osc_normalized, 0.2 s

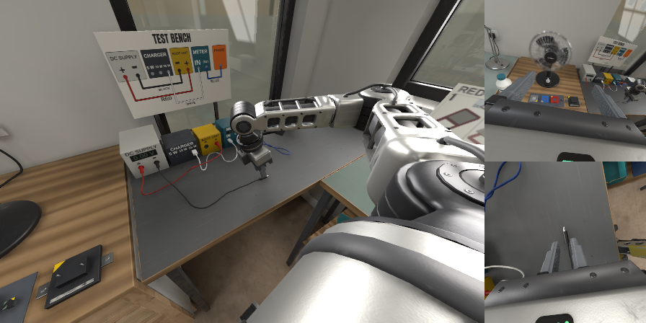R 367 -338 49, -6 -31 -95, -98 19 0, 22. L 209 368 437, 92 -26 -29, -27 -96 2, 110. Base. Head -39 41. Camera 106 -53 420, 59 -47 -66, -63 -78 0

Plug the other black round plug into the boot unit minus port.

[-0.003, -0.002, -0.008, 0.000, 0.000, 0.000, 0.59, 0.000, 0.000, 0.000, 0.000, 0.000, 0.000, -1.00, 0.000, 0.000, 0.000, 0.000, 0.000]
